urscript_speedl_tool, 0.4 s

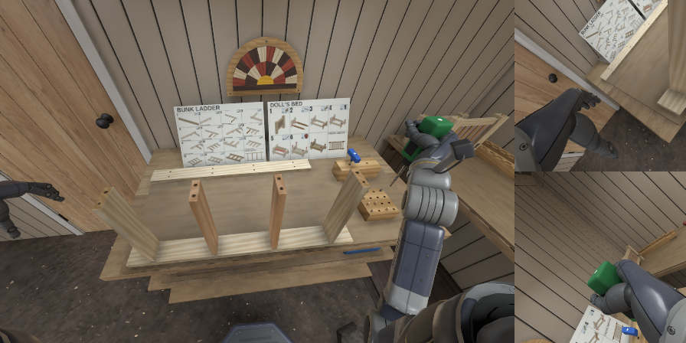R 399 250 421, -14 -6 99, 98 -12 13, 0, tips 19 35 124, 21 48 114, 4 35 105, -10 37 108, -24 53 105. L -573 423 266, 0 100 0, -23 0 -97, 94, tips 15 8 124, 21 -102 126, 4 -101 125, -12 -102 121, -28 -100 105. Base. Head -4 45. Camera 1486, 0 71 71, 100 0 0

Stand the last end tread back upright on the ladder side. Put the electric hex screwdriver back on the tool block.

speedl(in_tool([-0.110, 0.076, 0.163, 0.21, 0.01, 0.01]), a=5) # right
rq_move(255) # right
set_thumb([0.000, 0.000, 0.000]) # right
set_index([0.000, 0.000, 0.000]) # right
set_middle([0.000, 0.000, 0.000]) # right
set_ring([0.000, 0.000, 0.000]) # right
set_little([0.000, 0.000, 0.000]) # right
speedl(in_tool([0.000, -0.001, 0.000, 0.00, 0.00, 0.00]), a=5) # left
rq_move(4) # left
set_thumb([0.000, 0.000, 0.000]) # left
set_index([0.000, 0.000, 0.000]) # left
set_middle([0.000, 0.000, 0.000]) # left
set_ring([0.000, 0.000, 0.000]) # left
set_little([0.000, 0.000, 0.000]) # left
set_base([0.000, 0.000, 0.000])
set_head([0.00, 0.00])
